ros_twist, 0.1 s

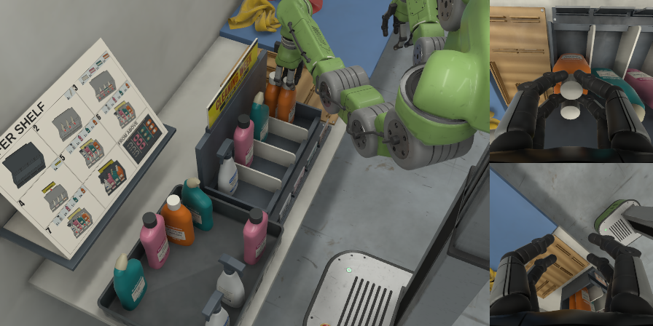R 250 -538 211, 0 0 -100, -70 71 0, 50, tips 18 -33 146, 18 33 147, -18 33 147, -18 -33 146. L 487 -236 186, 0 -1 -100, 1 100 -1, 7, tips 20 10 146, 18 -13 146, -18 -9 145, -18 9 145. Base. Camera 106 874 1311, 26 -55 -79, -90 -43 0

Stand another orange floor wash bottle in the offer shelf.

right_twist: {linear: {x: 0.000, y: 0.000, z: 0.000}, angular: {x: 0.00, y: 0.00, z: 0.00}}
right_gripper: {position: 0.050}
right_thumb: {thumb_x: 0.000, thumb_y: 0.000, thumb_z: 0.000}
right_index: {index_x: 0.000, index_y: 0.000, index_z: 0.000}
right_middle: {middle_x: 0.000, middle_y: 0.000, middle_z: 0.000}
right_ring: {ring_x: 0.000, ring_y: 0.000, ring_z: 0.000}
left_twist: {linear: {x: 0.003, y: 0.001, z: -0.016}, angular: {x: 0.00, y: 0.00, z: 0.00}}
left_gripper: {position: 0.000}
left_thumb: {thumb_x: 0.008, thumb_y: 0.028, thumb_z: 0.017}
left_index: {index_x: 0.000, index_y: -0.030, index_z: 0.010}
left_middle: {middle_x: 0.000, middle_y: -0.031, middle_z: 0.011}
left_ring: {ring_x: 0.000, ring_y: 0.029, ring_z: 0.009}
cmd_vel: {linear: {x: 0.000, y: 0.000}, angular: {z: 0.00}}
